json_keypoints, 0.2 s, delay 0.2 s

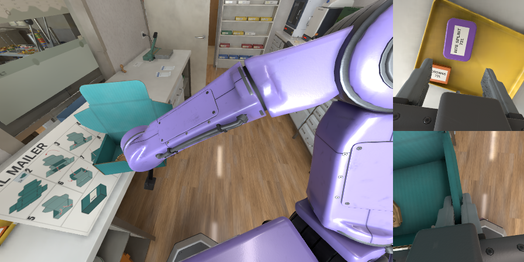R 432 1 202, 56 -10 -82, -18 -98 0, 13. L 437 646 102, 3 21 -98, 99 -12 0, 74. Base. Camera 126 -25 598, 65 -22 -73, -32 -95 0
{"right": {"points": [364.5, 13.6, 300.7, 434.7, 17.4, 202.1, 428.8, -15.2, 202.1]}, "left": {"points": [433.8, 620.9, 219.6, 483.8, 640.0, 102.3, 390.4, 651.4, 102.1]}, "base": [0.0, 0.0, 0.000]}

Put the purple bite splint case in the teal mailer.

{"right": {"points": [364.2, 13.5, 300.9, 433.5, 11.3, 202.5, 429.9, -8.7, 202.4]}, "left": {"points": [434.8, 639.5, 188.1, 484.9, 658.7, 71.0, 391.5, 670.3, 70.7]}}
